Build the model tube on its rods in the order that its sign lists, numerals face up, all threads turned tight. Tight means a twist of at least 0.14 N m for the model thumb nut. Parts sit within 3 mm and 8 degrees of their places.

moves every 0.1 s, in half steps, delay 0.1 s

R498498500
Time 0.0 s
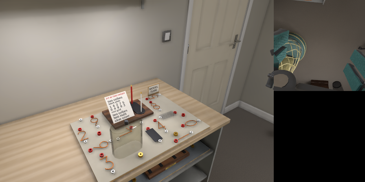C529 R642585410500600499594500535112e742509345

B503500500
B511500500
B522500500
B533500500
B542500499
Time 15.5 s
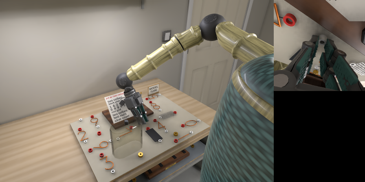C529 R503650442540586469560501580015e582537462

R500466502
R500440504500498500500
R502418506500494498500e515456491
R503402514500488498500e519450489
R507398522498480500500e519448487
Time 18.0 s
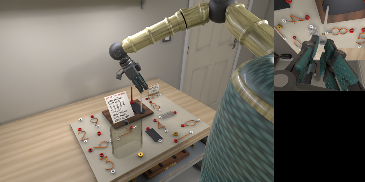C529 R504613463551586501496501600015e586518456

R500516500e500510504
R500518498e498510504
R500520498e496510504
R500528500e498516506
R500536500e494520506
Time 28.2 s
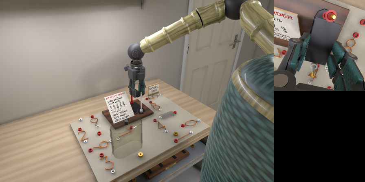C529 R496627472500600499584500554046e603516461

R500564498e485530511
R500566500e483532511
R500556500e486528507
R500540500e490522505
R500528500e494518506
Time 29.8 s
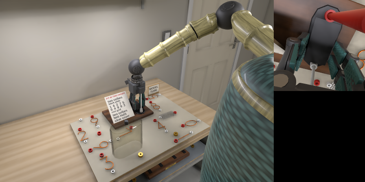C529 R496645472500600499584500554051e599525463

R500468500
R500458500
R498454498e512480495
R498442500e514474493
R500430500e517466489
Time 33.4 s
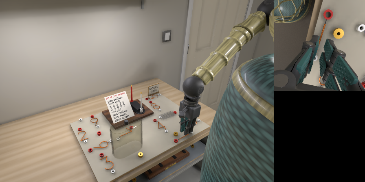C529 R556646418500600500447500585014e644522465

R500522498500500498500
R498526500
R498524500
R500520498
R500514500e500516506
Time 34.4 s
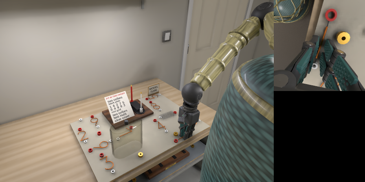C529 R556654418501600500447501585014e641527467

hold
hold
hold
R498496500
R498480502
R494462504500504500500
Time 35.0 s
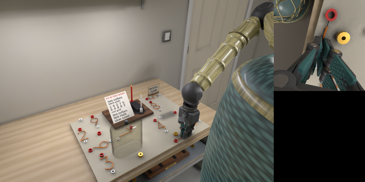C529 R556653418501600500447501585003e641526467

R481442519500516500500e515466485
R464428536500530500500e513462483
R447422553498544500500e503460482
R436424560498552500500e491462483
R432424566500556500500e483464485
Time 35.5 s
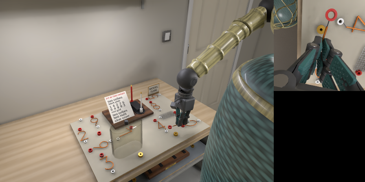C529 R546635427500600499471501596003e643515462

R432426566502556500500e477464485
R432426564502556500500e471464484
R434426564500554500500e469466484
R432428566500556500500e465468486
R430440568502558500500e455472487
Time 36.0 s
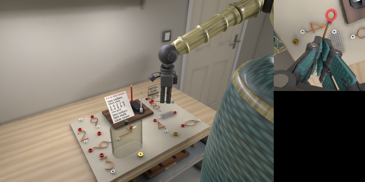C529 R528615445501600498524502597003e635506458

R427468572502560500500e440482492
R421492575502564502500e428494498
R421510575502564502500e422506499
R430518570502558500500e426512499
R449520551502542500500
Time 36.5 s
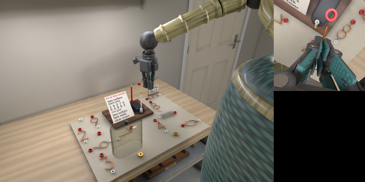C529 R507610465500600498574501568003e616505457

R468518530502526502500
R487512513502512502500
R498504504
hold
hold
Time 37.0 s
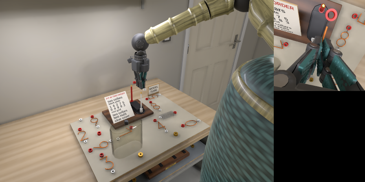C529 R501613471500600499584501554003e611507457

hold
hold
R502500500
hold
hold
hold
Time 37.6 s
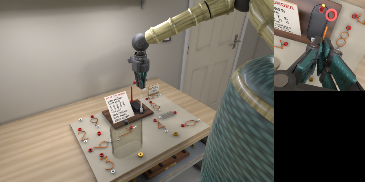C529 R501613471500600499584501554003e611507457

R488504499
R476508501500502500500
R474510500
R482510501
R492510500
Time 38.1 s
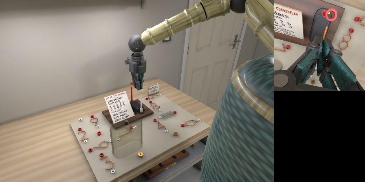C529 R497615471500600499585501553003e606508457

R498514498e496510506
R500516498e498510506
R500516500e496508504
R500514500e496508504
R500516500e494508504
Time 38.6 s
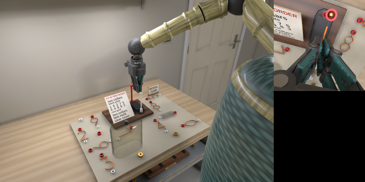C529 R496619471500600499585501553003e605510458

R500522500e494510504
R500530500e492514505
R500538498e490520507
R500548498e485524509
R500558500e483530511
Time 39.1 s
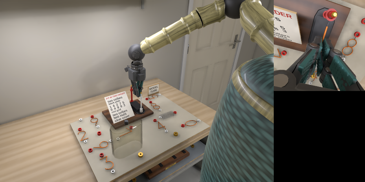C529 R496628471500600499585501553003e602515460

R500564500e483532511
R500556500502500500500e483528509
R500542500
R500528498500500500500
R500520498
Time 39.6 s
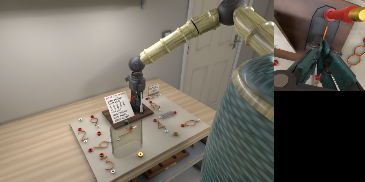C529 R496642471500600499585500553003e599521462

R500510500
hold
hold
R500500500500500500528
hold
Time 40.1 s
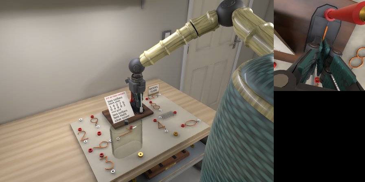C529 R496643471500600499585500553005e598522462

hold
hold
hold
hold
R500490500
R500472500
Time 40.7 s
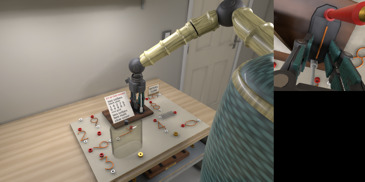C529 R497642471500600499585500553034e599522462

R498444498e514476493
R498420498e523464489
R500402498e525454484
R498390498500498500500e525448480
R491402485500492500500e515456481
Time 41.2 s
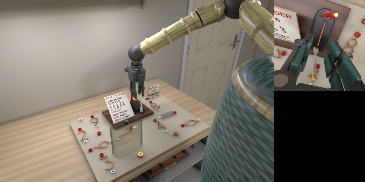C529 R496620471500600499584500554034e604511458

R476422464500480500500e497468482
R462458440500468498500e477486487
R447494419500458498500e454504491
R440524408500452500500e440516494
R440546404500450500500e432528496
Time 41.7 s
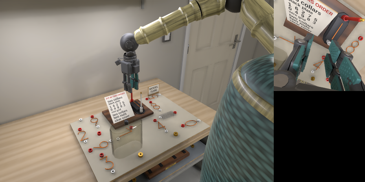C529 R485611454500600500563500578034e596508455

R442556406498450500500e430534496
R442556408498450500500e428538494
R442556408500452500500e427540489
R442556408500452502500e425542487
R442554408500450502500e425544483
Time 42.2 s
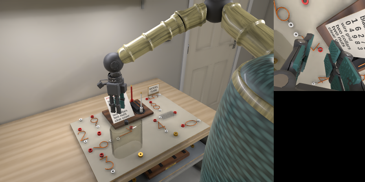C529 R469627428501600500521500598034e576518452

R442556406500450500500e421546479
R445558412500454500500e423548475
R451558421500458502500e431546476
R466554442500470502500e449542483
R482544469500484502500
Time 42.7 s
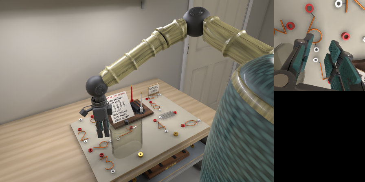C529 R456642406501600500481500598034e556531446

R495530488
R498512498
R500502500500500500500
hold
hold
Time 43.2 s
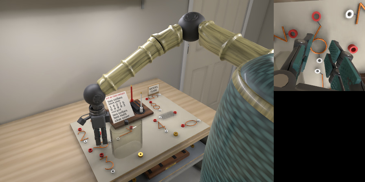C529 R455646404500600500478500598034e554533445

R502512502500500500521
R502524500
R500528500
R500524500e496520504
R500518498e498518504
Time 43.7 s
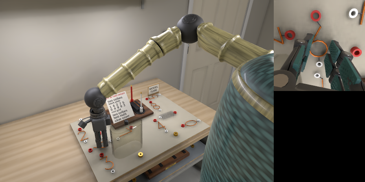C529 R455651405500600500478500598034e553535445

R500514500e498512502
R500506500e498504500
hold
hold
hold
R500500500498500500480
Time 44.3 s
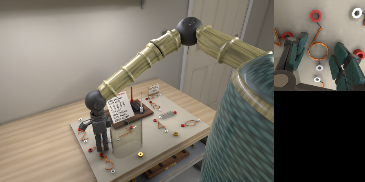C529 R455653405500600500478500598055e552538445

hold
R500500500500500500500
hold
hold
hold
R500490500
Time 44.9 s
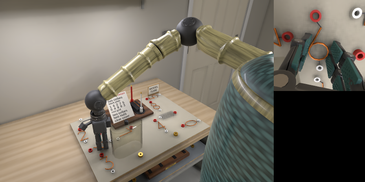C529 R455653405500600499478501598041e553538446

R500472500
R502446500
R502420500500502500500e522456499
R504406504500504500500e528454502
R505404510498506500500e530452502
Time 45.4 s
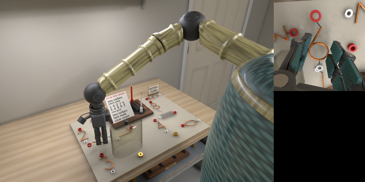C529 R455640405500600499479501598041e557528445

R515420523498516500500e536454504
R527444546500532498500e545460511
R540464569500548498500e555466517
R551470587500560500500e567464522
R556472596500566500500e571462520
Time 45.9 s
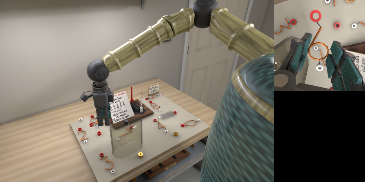C529 R462623417500600499508501600041e571517449

R558472598500570500500e571462516
R558470598500570500500e569464512
R556472596500568498500e566466508
R556470598500570498500e564468506
R558472598500570500500
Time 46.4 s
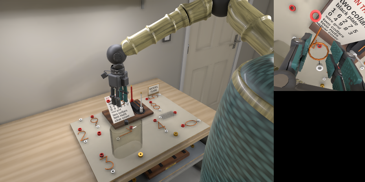C529 R478615444500600499567501574041e590508453

R556476596500566500500
R551486587500560498500e542482501
R540496571502550498500e530490502
R527508548502534500500
R514510525502518500500
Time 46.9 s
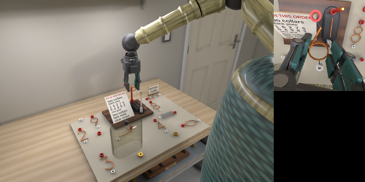C529 R491612467499600499596501527041e601504453

R505504508
hold
R500500500500500500500
R500500500
R506502504
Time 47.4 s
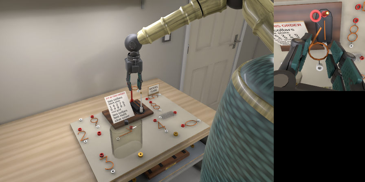C529 R493613469499600499598501522041e601504453

R513504513
R517508517498502498500
R515510513
R508512506
R502514502
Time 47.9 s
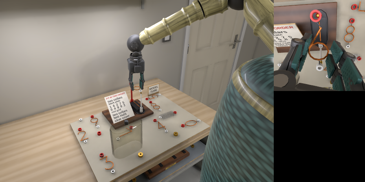C529 R496615472500600498598500521041e603505455

R500516500
R500516500e498510506
R500518500e498512506
R500520500e496512506
R500526498e494512506
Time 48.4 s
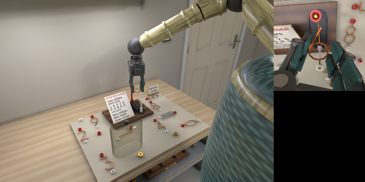C529 R496620472500600498598500521041e602507456

R500534498e490514505
R500548500e487522509
R498560500e483530511
R500562500e483530511
R500554500e485526509
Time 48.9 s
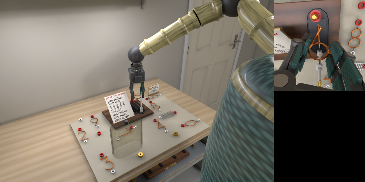C529 R496630472500600498598500521041e599512458

R500542498e490520507
R500528498e492516505
R500518500
hold
hold
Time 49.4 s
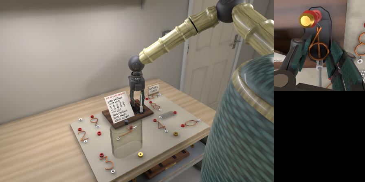C529 R496641472500600498598500521041e596518460

R500500500500500500510
R500500500500500500509
hold
hold
R500496498
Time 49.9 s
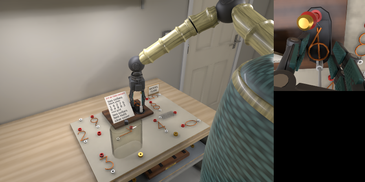C529 R496641472500600498598500521050e596518460

R500482498
R500464500
R500442500e515472491
R500426498e521466489
R498408498e523458483
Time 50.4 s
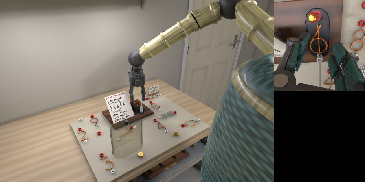C529 R496629472500600499598500521050e599511457

R496402496e519458481
R481412487500498498500e505464480
R466436474500494498500
R440468458500492500500
R423500445500490500500e433506484
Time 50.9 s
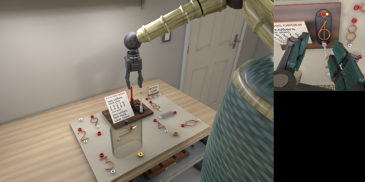C529 R489609467500600499597500524050e597503452

R414524437500488500500e419522485
R412538434500488500500e413528483
R412542434500488500500e411532481
R412540434502488502500e413534479
R412542434502488502500e413536475
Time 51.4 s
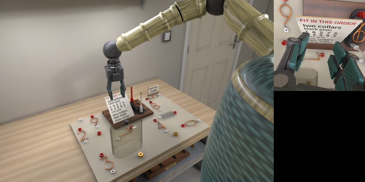C529 R465618449501600499594499535050e574510447

R412544434500488502500e414538471
R416548437500490502500e416544471
R418552437500490500500e418552469
R421560441500490500500e420558467
R425566443502490502500e426558465
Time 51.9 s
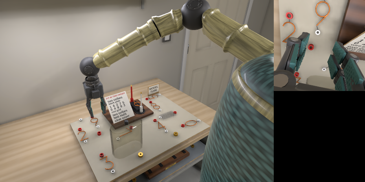C529 R442632432502600499590499544050e550524438

R431564448502490502500
R439556454500490502500e447566477
R456542467500494502500e466566494
R473528480e480544497
R489512491500498502500e490518497
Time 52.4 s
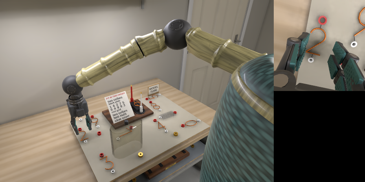C529 R428646421501600499587499550050e537540432

R496502496e498504500
Re502500502
hold
hold
hold
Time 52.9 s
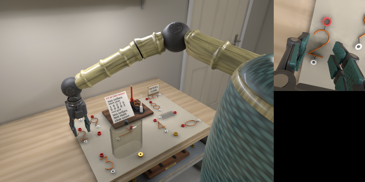C529 R427646421500600499586500551050e537540432

R500512500
R500526502
R500530502e496524504
R500524502e501528510
R502518502e503528512
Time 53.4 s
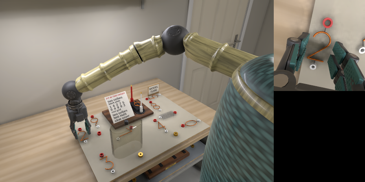C529 R427652421501600499586500551050e536545433

R502514500e503524510
Re504514506
hold
hold
hold
R500500500502500500482
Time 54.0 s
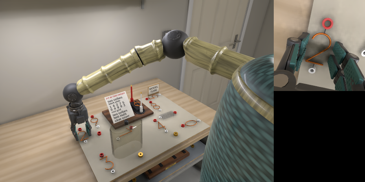C529 R427654421500600499586500551050e537548435

hold
hold
hold
R502490502
R508474504
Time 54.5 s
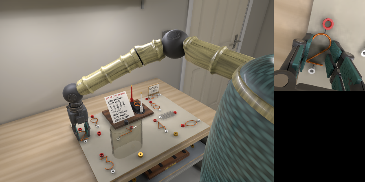C529 R427653421500600500586500551037e537547434

R521452515e529470520
R542434531
R557422544498500500500
R567416548e574438541
R571414550e580438539
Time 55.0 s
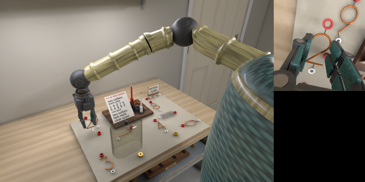C529 R439635430500600500586500551037e551534443

R571414552e580442535
R573420555e582448533
R579428557498498498500e584454531
R584446563e590464534
R592468570e594476536
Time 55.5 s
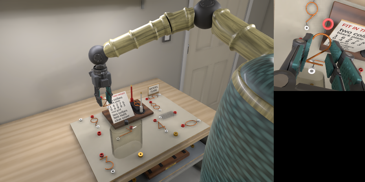C529 R460615445500600499585501552037e574520452

R596484572500498498500e594484534
R598488572e596490532
R596490570e592492528
R588494564e585494521
R571498552e569498516
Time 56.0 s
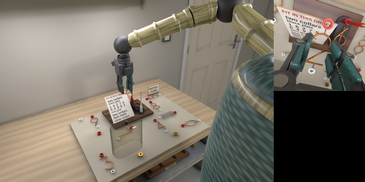C529 R485612464500600499585500553037e600517460

R550502537e547502511
R527502520
R510500507
hold
hold
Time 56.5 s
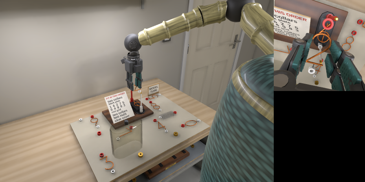C529 R493612470500600499585500553037e606517462

hold
R505504514500496500500
R509508525
R509510523500498502500
R507512514500498502500
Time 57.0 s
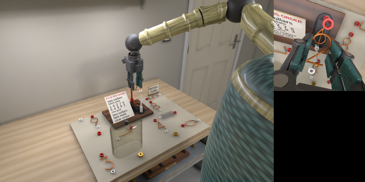C529 R494614474500600499584500554037e608518463

R504512506500498500500
R500514502
R498516500
R500516500
R500516498e500514506
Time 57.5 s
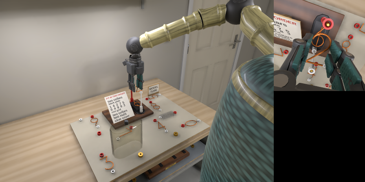C529 R494618475500600499583500555037e607520463

R500520498
R500528500
R498536500
R500548500
R500558500e491530509
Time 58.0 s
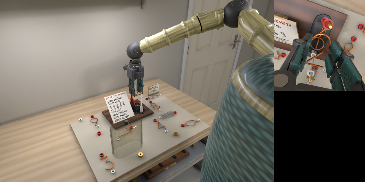C529 R495627475500600499583500555037e606525465

R498556500e493532510
R500546500e492526507
R500532498e494518506
R500526498
R500518500498500500505
